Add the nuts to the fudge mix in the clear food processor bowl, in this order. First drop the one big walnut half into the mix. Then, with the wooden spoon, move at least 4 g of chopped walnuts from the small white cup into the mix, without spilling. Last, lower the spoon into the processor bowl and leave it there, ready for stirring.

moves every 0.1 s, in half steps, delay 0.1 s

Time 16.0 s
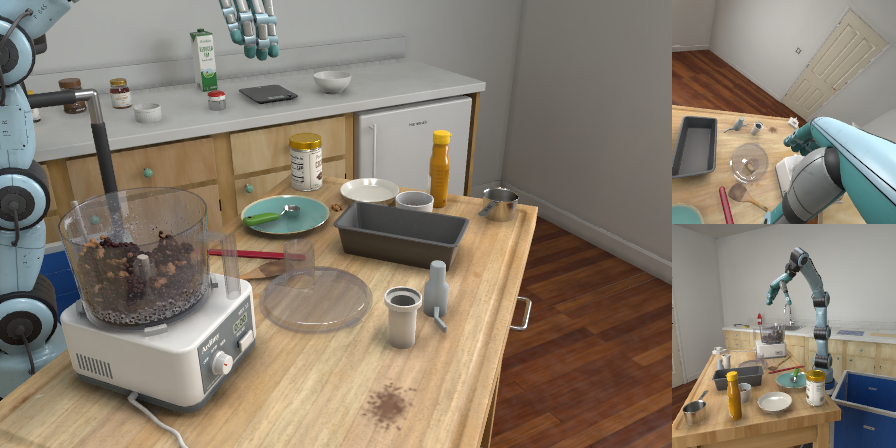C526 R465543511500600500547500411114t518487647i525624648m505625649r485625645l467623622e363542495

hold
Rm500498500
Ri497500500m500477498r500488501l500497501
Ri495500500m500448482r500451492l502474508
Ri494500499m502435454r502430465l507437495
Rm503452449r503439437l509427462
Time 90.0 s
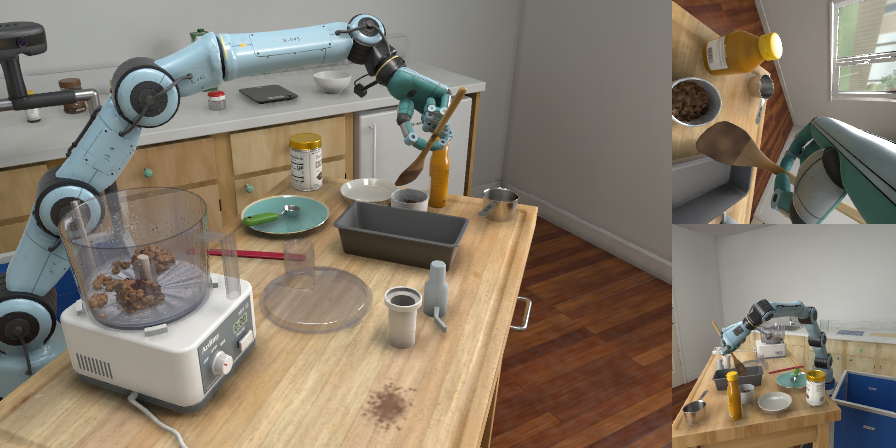C526 R547598527507567426595517525000t522543628i523566629m508553575r488552567l474550561e414565515

R521524534
R511514520495498497500
R504506509
hold
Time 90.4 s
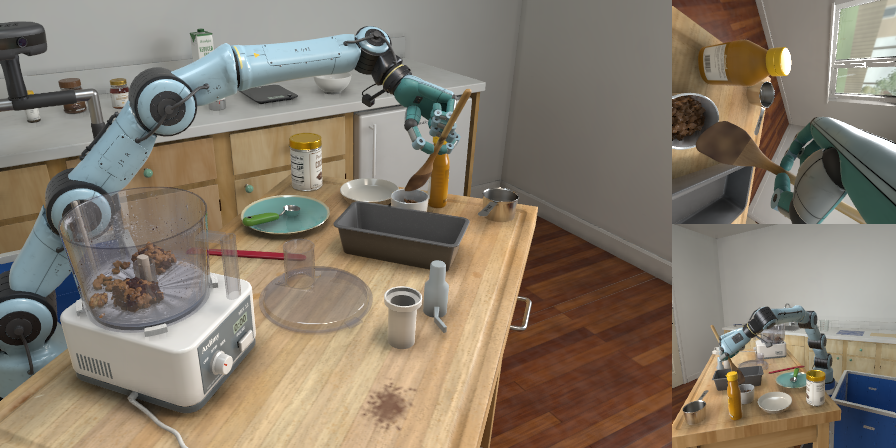C526 R551602532509563423596515524000t522543628i523566629m508553575r488552567l474550561e419571521

R500502500500500498500
hold
hold
R500498500500500500500
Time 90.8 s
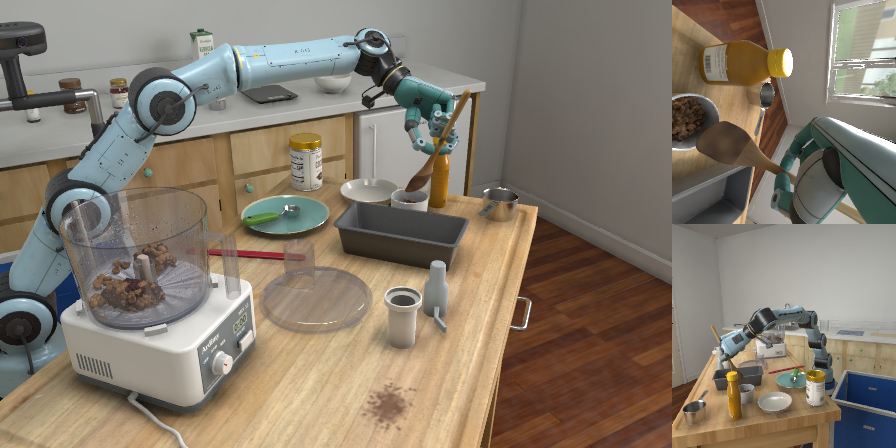C526 R551602532510563423596515524000t522543628i523566629m508553575r488552567l474550561e419571521

hold
hold
hold
R498500500
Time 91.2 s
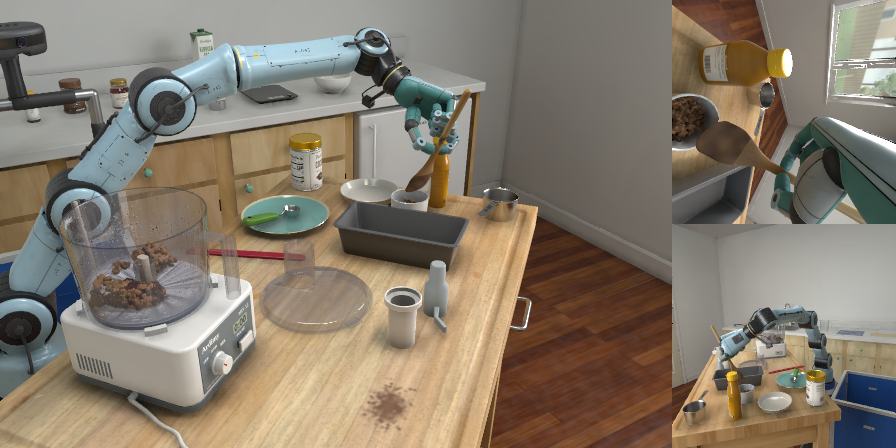C526 R551602532510563423596515524000t522543628i523566629m508553575r488552567l474550561e419571521

hold
hold
R497516503498506500500
R494532508496512501500
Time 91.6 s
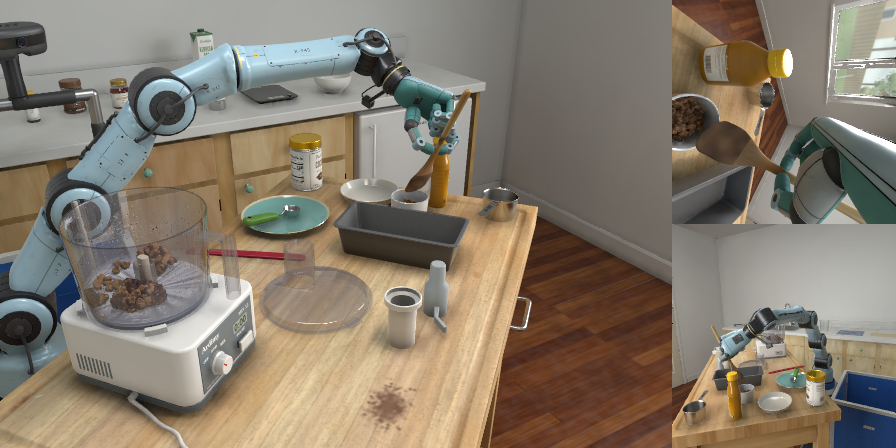C526 R550602532510563423596515524000t522543628i523566629m508553575r488552567l474550561e419571521

R490552511495516503500
R486560512495518505500i503482488
R488558511500514506500
R492554508505508505500
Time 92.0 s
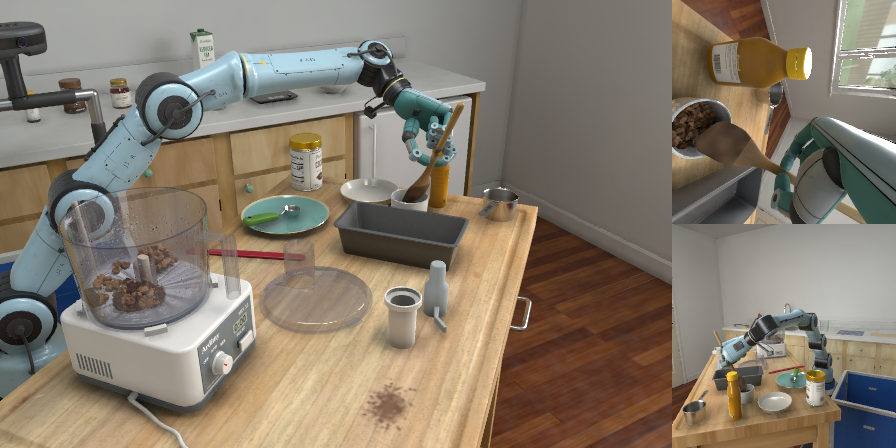C526 R548611534501561421597518515000t522543628i523566629m508553575r488552567l474550561e422574524

R497550505512504507500
R498544500517502508500
R501536498521500509500
R501528496523500511500
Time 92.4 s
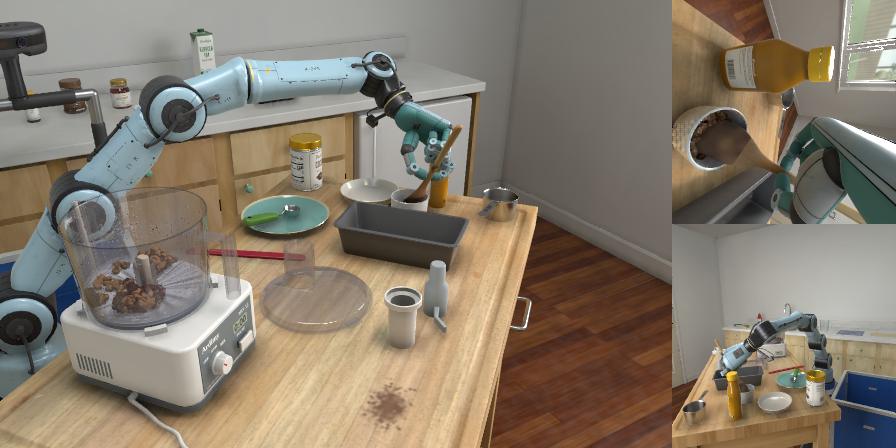C526 R548618535498566425597520514000t522543628i523566629m508553575r488552567l474550561e423575524

R502524493525500510500
R502522493526500512500
R501522496526500512500
R501520498526500512500
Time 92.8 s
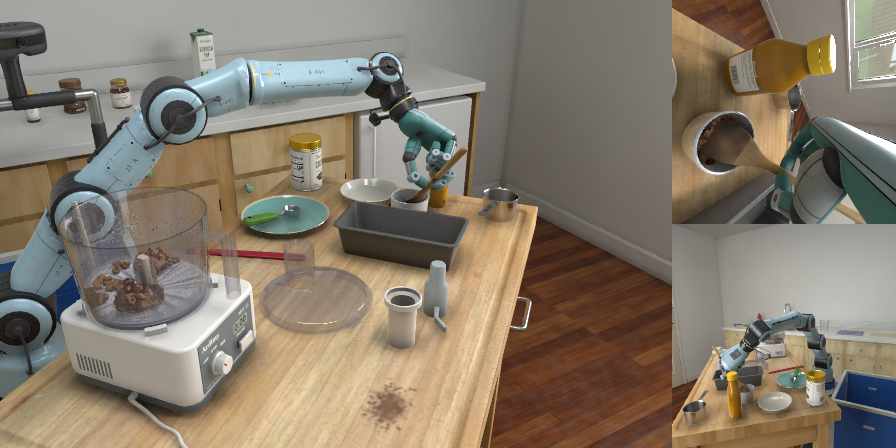C526 R548622534494575434596524517000t521543628i523566630m508553575r488552567l474550561e424575521

R501520498525500510500
R501518496525500510500
R501516496526500512500
R502512491526500512500
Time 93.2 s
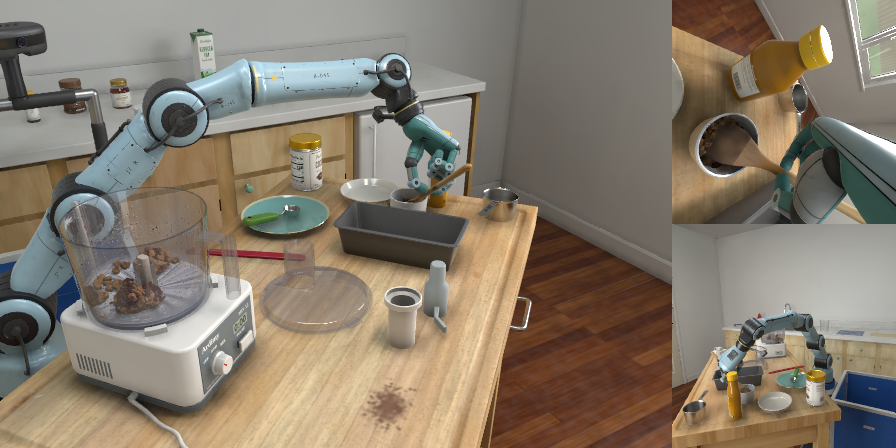C526 R548626535489583445594526521000t521543628i523566629m508553575r488552567l474550561e426575518

R503510489528500511500
R505508488528500511500
R507510488528500511500
R505510488526500514500
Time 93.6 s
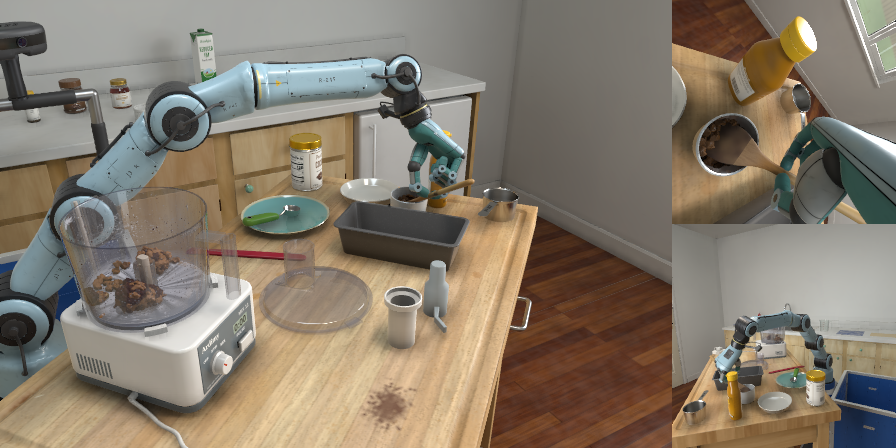C526 R548628533484589458592529525000t521543628i523566629m508553575r488552567l474550561e428576514

R505510486526500514500
R505510486526500514500
R505508486526500512500
R505508486525500510500
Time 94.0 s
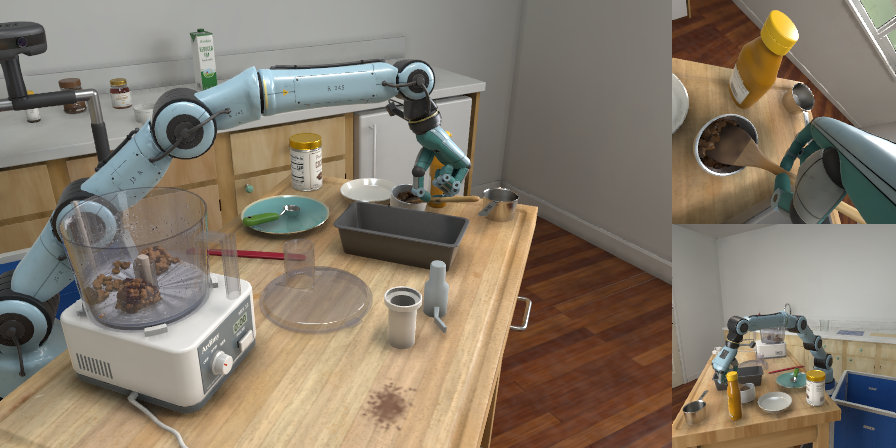C526 R549630532476593473590532530000t521543628i523566629m508553575r488552567l474550561e432578508

R506508484523502509500
R508506482521502509500
R511500479518500508500
R512496474516500506500
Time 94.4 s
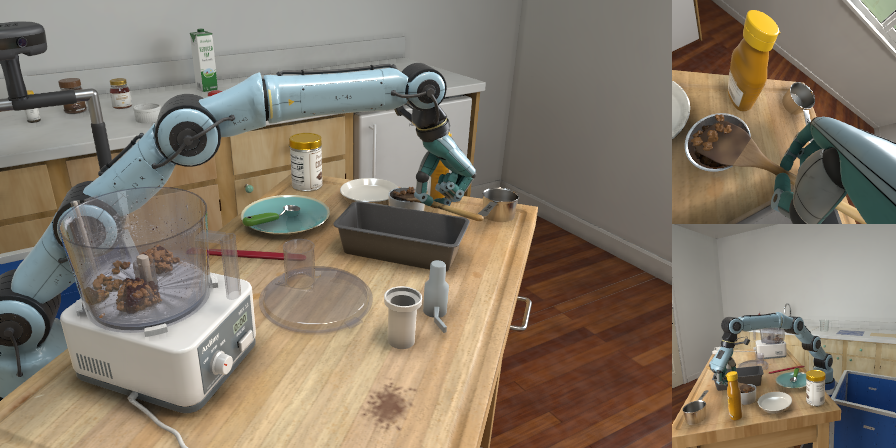C526 R550631530472595484589532534000t521543628i523566629m508553575r488552567l474550561e435580504

R511492477516500506500
R507492480517500508500
R505492486519500510500
R504490491519500510500
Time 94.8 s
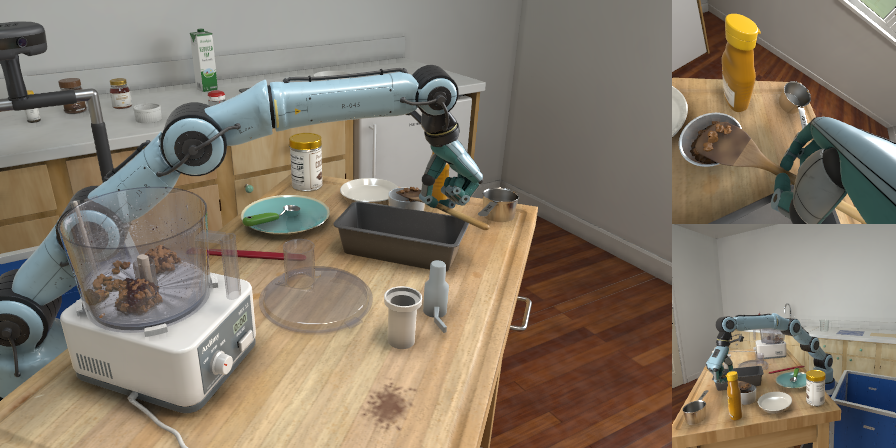C526 R551630527469595492587532536000t521543628i523566629m508553575r488552567l474550561e437583501

R502490493521500509500
R501490498521500509500
R500490498519500510500
R501494498517500508500
